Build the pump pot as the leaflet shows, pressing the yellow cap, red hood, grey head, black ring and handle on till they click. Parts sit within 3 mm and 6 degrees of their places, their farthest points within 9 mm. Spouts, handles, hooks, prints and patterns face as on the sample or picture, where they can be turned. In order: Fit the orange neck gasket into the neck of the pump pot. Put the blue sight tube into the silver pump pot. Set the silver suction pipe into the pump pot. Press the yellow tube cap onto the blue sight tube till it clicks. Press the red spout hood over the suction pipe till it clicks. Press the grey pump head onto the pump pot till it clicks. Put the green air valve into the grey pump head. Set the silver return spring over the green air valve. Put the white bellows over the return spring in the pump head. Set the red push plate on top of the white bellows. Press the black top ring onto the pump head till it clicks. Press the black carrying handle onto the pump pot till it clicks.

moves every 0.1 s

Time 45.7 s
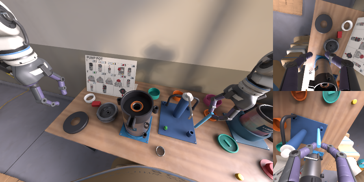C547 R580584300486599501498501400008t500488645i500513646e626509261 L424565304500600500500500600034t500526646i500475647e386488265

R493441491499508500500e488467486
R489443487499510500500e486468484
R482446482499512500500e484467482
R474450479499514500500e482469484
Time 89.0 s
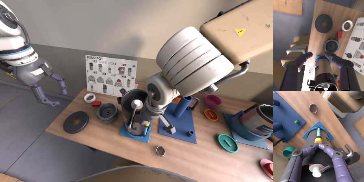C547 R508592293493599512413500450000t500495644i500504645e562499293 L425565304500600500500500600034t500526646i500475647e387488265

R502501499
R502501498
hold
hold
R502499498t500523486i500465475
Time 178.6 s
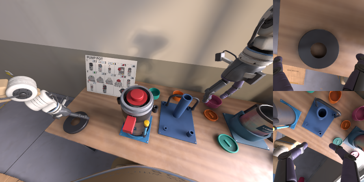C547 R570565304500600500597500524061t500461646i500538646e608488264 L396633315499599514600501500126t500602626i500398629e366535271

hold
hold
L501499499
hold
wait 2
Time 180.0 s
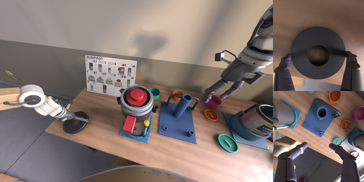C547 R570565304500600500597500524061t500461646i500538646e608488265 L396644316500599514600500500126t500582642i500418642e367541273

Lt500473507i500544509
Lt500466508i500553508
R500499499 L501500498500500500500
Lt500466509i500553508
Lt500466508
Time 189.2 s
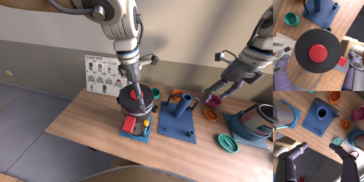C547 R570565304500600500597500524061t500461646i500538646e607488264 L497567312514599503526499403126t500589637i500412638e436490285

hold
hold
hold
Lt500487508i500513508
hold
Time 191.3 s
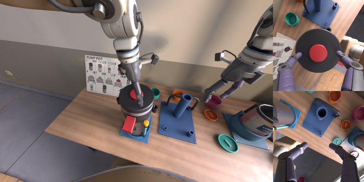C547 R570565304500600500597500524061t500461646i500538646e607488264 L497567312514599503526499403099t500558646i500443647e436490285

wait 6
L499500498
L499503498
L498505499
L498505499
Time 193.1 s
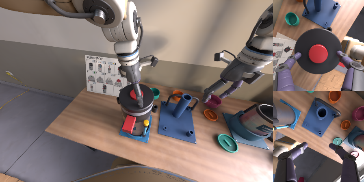C547 R570565304500600500597500524061t500461646i500538646e607488265 L497568313514599504526500404100t500559646i500442646e436491286

L498502499t500499500i500500502
L498500498
L499500498
Li500499501
hold
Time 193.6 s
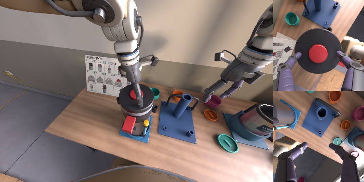C547 R570565304500600500597500524061t500461646i500538646e607488265 L497568312514599504526500404099t500558646i500442647e436490286

Li500499500
hold
L498500499t500513500i500484499
L498498499t500524496i500469492
L499497499t500526492i500461483
Lt500518492i500481489
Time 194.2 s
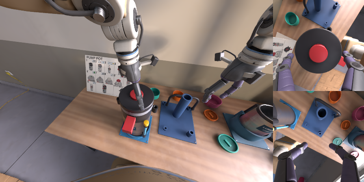C547 R570565304500600500597500524061t500461646i500538646e607488264 L496568312514599503526500404126t500580642i500415641e436490285

L499498498t500510494i500495495
Lt500505497i500503501
hold
Lt500500499
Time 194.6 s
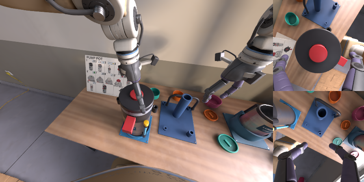C547 R570565304500600500597500524061t500461646i500538646e607488264 L496567312514599503526499403126t500590636i500410637e436490285

Lt500499500
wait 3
L499503499
L499509499
L499514498
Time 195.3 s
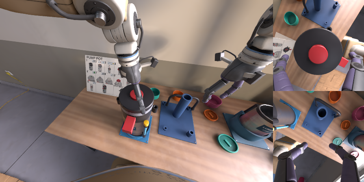C547 R570565304500600500597500524061t500461646i500538646e607488264 L496570312514599503526499403126t500589636i500411637e436491286

L499513499
L498509499
hold
hold
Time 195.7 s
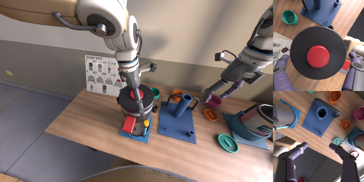C547 R570565304500600500597500524061t500461646i500538646e607488264 L496574312514599503526499403126t500589636i500411637e435493288

hold
Lt500489507i500513508
Lt500489508
Lt500489507i500513508
Lt500501499i500504502
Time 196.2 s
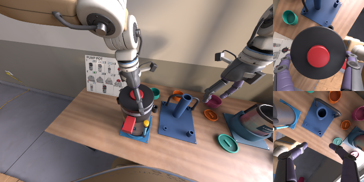C547 R570565304500600500597500524061t500461646i500538646e607488264 L496573312514599503526499404126t500581642i500418642e435493288

Lt500490503i500522507
Lt500477507i500542509
Lt500469508i500553507
Lt500469508i500551507
Lt500466508i500554507
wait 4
L499499498t500467508i500552507
Lt500469508i500550508
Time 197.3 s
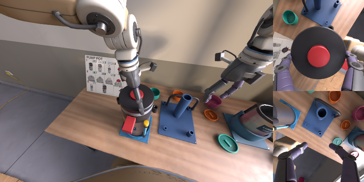C547 R570565304500600500597500524061t500461646i500538646e607488264 L496573312514599503526499404126t500580642i500421643e435493288

Lt500470508i500548508
Lt500471508i500547508
Li500546508
Lt500472508i500545508
Lt500471508
hold
L499498498
L499497498t500467508i500551507
Lt500466508i500553507
L499497498
hold
Lt500468508i500550508
Lt500469508i500549508
Lt500470508i500547508
hold
L499499499i500546508
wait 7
Lt500479507i500532508
Lt500494503i500509504
Lt500501500i500499499
Lt500503499i500497498
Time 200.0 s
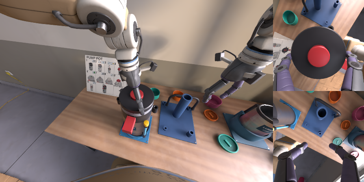C547 R570565304500600500597500524061t500461646i500538646e607488264 L496573312514599503526499403126t500582642i500419642e435493288

Lt500505497i500495497
Lt500511492i500488492
Lt500507495
Lt500502497i500496497
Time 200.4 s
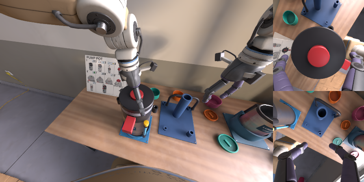C547 R570565304500600500597500524061t500461646i500538646e607488264 L496573312514599503526499403126t500591636i500409635e435493288

Lt500498501i500502502
Lt500498501
hold
L499498498
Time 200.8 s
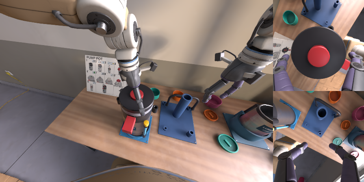C547 R570565304500600500597500524061t500461646i500538646e607488264 L496573312514599503526499403126t500589637i500411638e435493288

L499497498i500501500
hold
hold
hold
R499499500500502500500t500501500i500499500 L499497499
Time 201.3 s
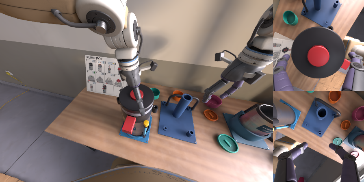C547 R570565304500600500597500524061t500461646i500538646e607488264 L496572312514599503526499403126t500589637i500412638e435493287

R501503504500507500500t500503500i500496500 L499489498
R503508510500513500500t500507499i500489499 L496480498500499500500
R505512515499521500500t500503500i500496500 L485476498500494501500
R506514519498527500500t500499500i500502500 L471476498500488502500
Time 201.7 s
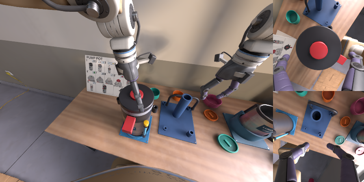C547 R571569309499600498600501502049t500466646i500532646e607490268 L493565312513599504531500405126t500589637i500412638e434490285

R507515521498531500500 L457483496499483502500
R507515522498533500500 L449492495499480502500
R507515521498534500500 L446497493499478503500e462493491
R507515520499534500500 L447500492498477504500e465494488
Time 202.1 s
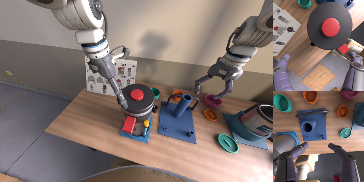C547 R575576318498600495590500456056t500463646i500536646e606495275 L473562310509599506557500418126t500589637i500412638e419486282

R508514519499534501500 L447501491497476503500e465498489
R508514518499534501500 L448502492497476503500e466499488
R508513519499534501500 L447502493498475503500e467498484
R508513519500533501500 L447503492497476503500e469501485
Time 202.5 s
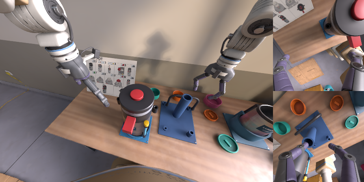C547 R578582326493600495559499419056t500463646i500536646e605501280 L451563307504600505582500443126t500589637i500412638e403485275

R509514519500534502500 L447503492497477502500e470502483
R509514520500534502500 L449502493497479502500e473501481
R509515520500533502500 L455502494498482502500e477503484
R508516520500533502500 L461502494498485502500e481505488
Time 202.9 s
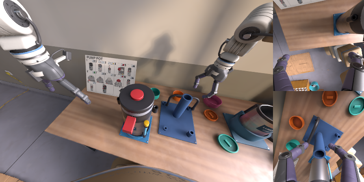C547 R582589335488599498514499401056t500463646i500536646e606508285 L431565304501600502595500468126t500589637i500412638e391486267

R507518517501530502500 L471501495498490502500
R506518513501525501500 L481500496499494501500
R504516507501519501500 L490499498500497501500
R501511502501511501500
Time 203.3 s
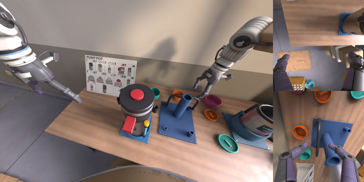C547 R584596340487599502481500402056t500463646i500536646e607514287 L424565304500600500597500476126t500589637i500412638e385488264

R500506499
R500502498500501500500 L501499498500500500500
hold
L500499499
hold
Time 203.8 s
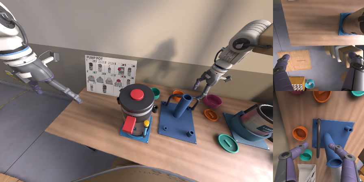C547 R584598340486599503479500402056t500463646i500536646e608516287 L424565303500600500597500476126t500589637i500412638e386488264

hold
R499498499
L501499499
hold
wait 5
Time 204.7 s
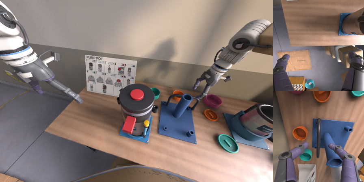C547 R584598341486599503479500402056t500463646i500536646e608515287 L425565304500600500597500476126t500589637i500412638e386488264

R499506498t500505500i500495500
R499514498
R500520498
R500521498t500505500i500496500
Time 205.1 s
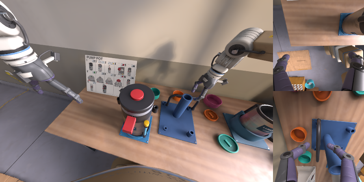C547 R584604340486599502479500402047t500468646i500532646e608518288 L425565304500600500597500476126t500589637i500412638e386488264

R500517499i500496500
R499512499t500504500i500496500
Rt500504500i500496500
Rt500504500i500496500
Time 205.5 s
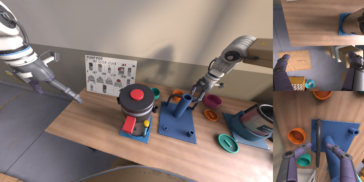C547 R584609340486599503479500402037t500473646i500527646e608522288 L425565304500600500597500476126t500589637i500412638e386488264

R500498498t500504500i500496500
Rt500504500i500496500
R500499499t500504500i500496500
Rt500504500i500496500
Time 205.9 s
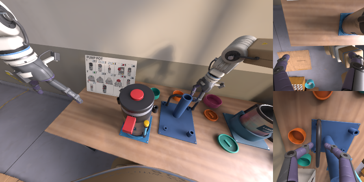C547 R584609340486599503479500402028t500478646i500523646e609522288 L425565304500600500597500476126t500589637i500412638e386488264

Rt500504500i500496500
Rt500504500i500496500
Rt500504500i500496500
Rt500504500i500496500
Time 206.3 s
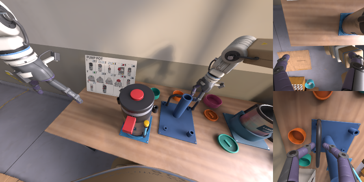C547 R584609340486599503479500402018t500483646i500518646e608522288 L425565304500600500597500476126t500589637i500412638e386488264

Rt500504500i500496500
Rt500504500i500496500
Rt500504500i500496500
Rt500504499i500494498
Rt500515493i500477489
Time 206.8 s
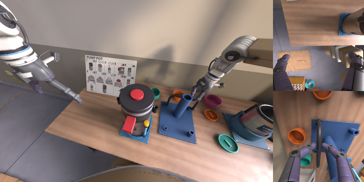C547 R584609340486599503479500402012t500487646i500515647e608522288 L425565304500600500597500476126t500589637i500412638e386488264

Rt500525486i500463478
Rt500528483i500460474
Rt500528483i500460474
R500492498
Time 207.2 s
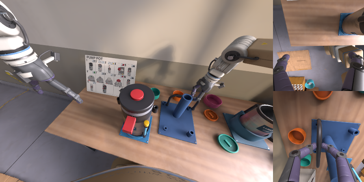C547 R584609340486599503479500402008t500489645i500513646e608522288 L425565304500600500597500476126t500589637i500412638e386488264

R500481498t500527484
R499467499
R498456499500501500500e493476496
R496447498e490471495
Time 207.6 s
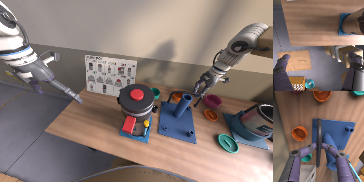C547 R584597340486599503478500402008t500489645i500513646e608515287 L425565304500600500597500476126t500589637i500412638e386488264

R495444497500501501500e486468495
R491443498e480466495
R486442498e473463495
R480444497500501500500e469464495
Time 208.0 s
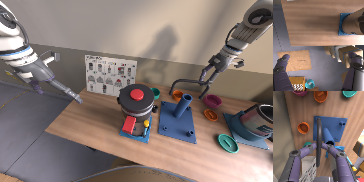C547 R580575340485599504478500403008t500489645i500513646e602501283 L425565304500600500597500476126t500589637i500412638e386488264

R475447496e465466494
R468453495500501501500e464472495
R460458494e462476495
R453468493e465483498
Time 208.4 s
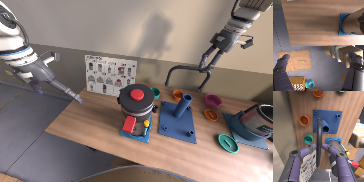C547 R567555339485599504476500403008t500489645i500513646e588488280 L425565304500600500597500476126t500589637i500412638e386488264

R449478493500501501500e468488500
R444486493e470492501
R443494493e471497504
R443496492
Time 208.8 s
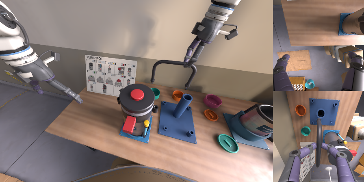C547 R545548336485599504475500403008t500489645i500513646e576484279 L425565304500600500597500476126t500589637i500412638e386488265

R443496491500501501500
R444493490
R444488489500501502500
R451479486e460495489
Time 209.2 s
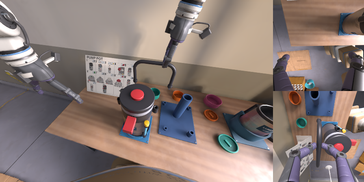C547 R522546333484599504474500403008t500489645i500513646e562484280 L425565304500600500597500476126t500589637i500412638e386488265

R462467483
R476461475 L501498498
R484461465
R490474459500501501500e507483476
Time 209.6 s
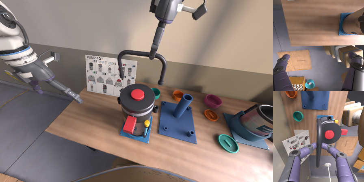C547 R510532323483599505474500403008t500489645i500513646e551479270 L425565304500600500597500476126t500589637i500412638e387488265

R492490457e523485484
R494504465e527492495
R497512480500500501500e520500506
R499512492
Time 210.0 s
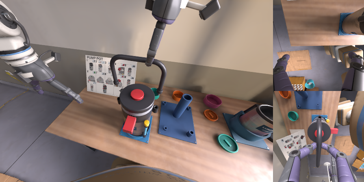C547 R506532310483598505473501404008t500489645i500513646e560475267 L425565304500600500597500476126t500589637i500412638e386488265

hold
R501501498
hold
hold
